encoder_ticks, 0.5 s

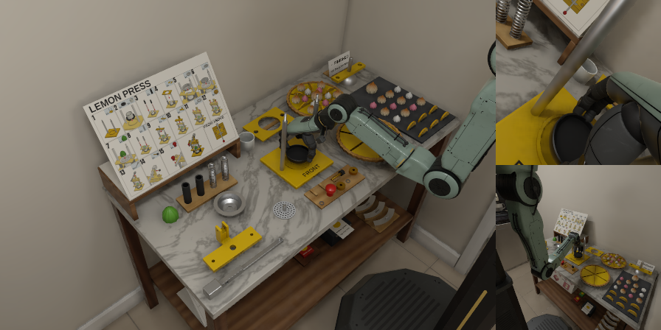R joints -11 0 109 1 -72 -2, 563 120 53, 0 0 -100, 97 23 0, 75, tips 20 10 149, 31 103 150, 8 105 150, -13 51 67. Torso joints 677. Base. Camera -173 969 1116, 54 -46 -71, -66 -75 -1
1921,2052,3288,2062,1225,2026,75,20,10,149,31,103,150,8,105,150,-13,51,67,677,0,0,2048

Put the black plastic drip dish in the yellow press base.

1911,2051,3287,2050,1228,2037,60,21,28,148,30,96,150,8,94,149,-13,51,67,677,0,0,2048
